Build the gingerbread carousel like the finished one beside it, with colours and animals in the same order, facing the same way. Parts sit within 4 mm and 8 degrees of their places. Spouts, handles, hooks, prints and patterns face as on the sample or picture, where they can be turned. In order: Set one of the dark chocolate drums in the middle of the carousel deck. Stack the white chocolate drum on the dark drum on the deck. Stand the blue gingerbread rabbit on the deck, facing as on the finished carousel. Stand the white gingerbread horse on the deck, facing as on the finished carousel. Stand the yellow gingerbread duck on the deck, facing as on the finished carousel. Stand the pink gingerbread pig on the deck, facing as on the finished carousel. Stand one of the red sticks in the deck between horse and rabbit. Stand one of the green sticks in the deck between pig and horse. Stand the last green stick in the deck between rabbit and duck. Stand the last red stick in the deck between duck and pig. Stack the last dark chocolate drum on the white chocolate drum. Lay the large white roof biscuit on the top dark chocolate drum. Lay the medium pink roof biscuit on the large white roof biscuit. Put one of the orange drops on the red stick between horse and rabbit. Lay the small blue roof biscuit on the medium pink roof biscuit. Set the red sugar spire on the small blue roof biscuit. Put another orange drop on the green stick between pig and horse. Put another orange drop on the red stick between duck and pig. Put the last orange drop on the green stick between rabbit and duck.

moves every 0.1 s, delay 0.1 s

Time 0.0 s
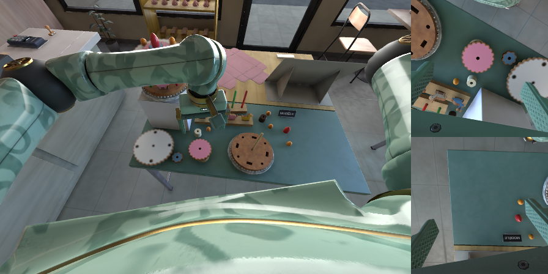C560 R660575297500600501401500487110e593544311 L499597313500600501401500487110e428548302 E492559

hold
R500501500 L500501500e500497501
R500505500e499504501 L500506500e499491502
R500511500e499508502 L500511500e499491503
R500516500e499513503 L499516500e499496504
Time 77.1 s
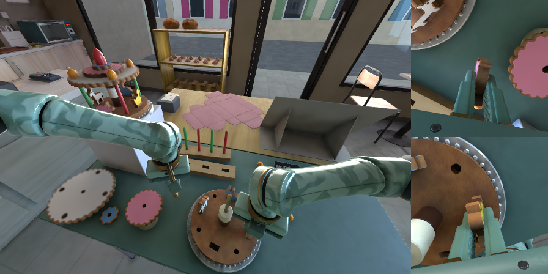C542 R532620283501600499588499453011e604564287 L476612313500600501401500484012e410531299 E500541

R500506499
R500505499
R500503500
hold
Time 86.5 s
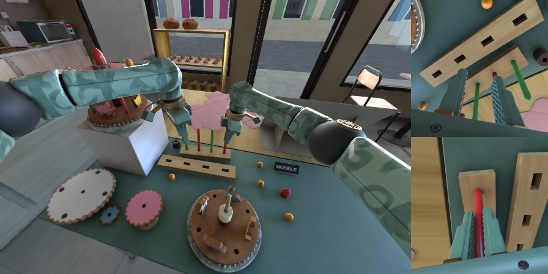C542 R525613366485599500498500400011e567554302 L481589351511599506448500585032e418533302 E500541

R500500499 L485510543502484499500
L489508532502488499500
L493505521502492500500
L497502510502496500500
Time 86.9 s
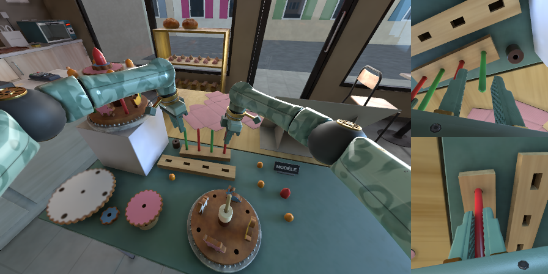C542 R525613366485599500498500400011e567554302 L475593367511599510431501573032e425537304 E500541

hold
L501500500
hold
hold
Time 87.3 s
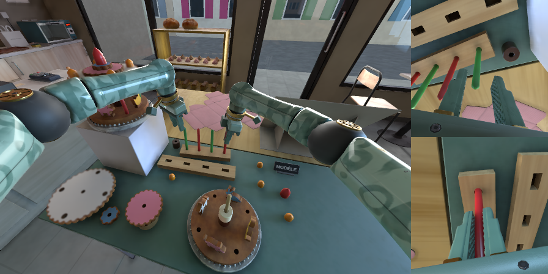C542 R525613366485599500498500400011e567554302 L475593369511599511430500571032e426538304 E500541

R500494500 L502501501
R500488500 L504504503
R499479499 L507511505
R499473498500501500500 L508517507
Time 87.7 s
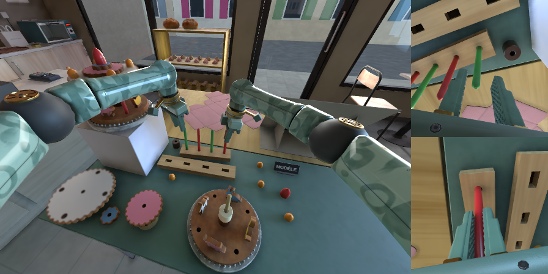C542 R525610366485599500498500400011e567553303 L476595370511599511430500571032e428539304 E500541

R499472494500505500500 L506523506
R497475489500508500500 L505527504500500500500
R496481484500513500500 L504526503
R495485479500516500500 L503522502
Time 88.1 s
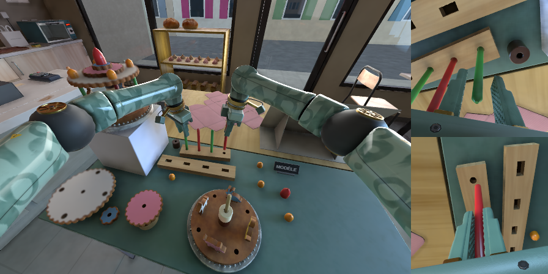C542 R524598363485599502489500401011e572548303 L478606373511599510430500571032e434545305 E500541

R494487476499518500500 L502515501
R493488476499519500500e516485496 L500508500500500500478
R493488478500518500500 L500503499
R495489479500516500500
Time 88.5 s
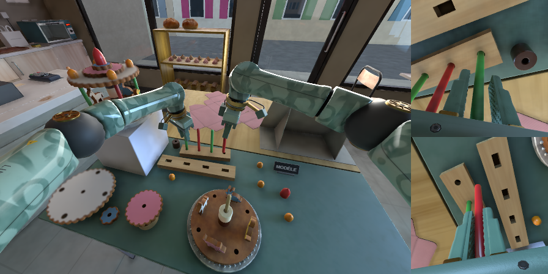C542 R521593354486599506462500407011e580543301 L479612373511599510430500571012e437550305 E500541

R496492484499512500500 L500499500501500500497
R497495489499508500500
R498496494500504501500
hold
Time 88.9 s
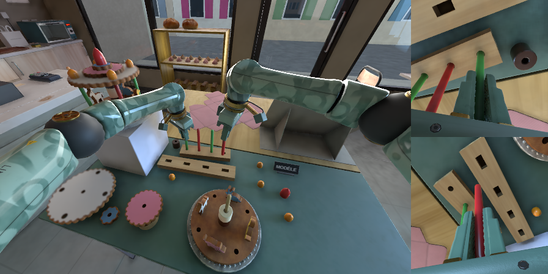C542 R519590348487599508448500415011e583539300 L479612374511599511430500571011e437550305 E500541

R501500500499500500500
R500500500
hold
hold
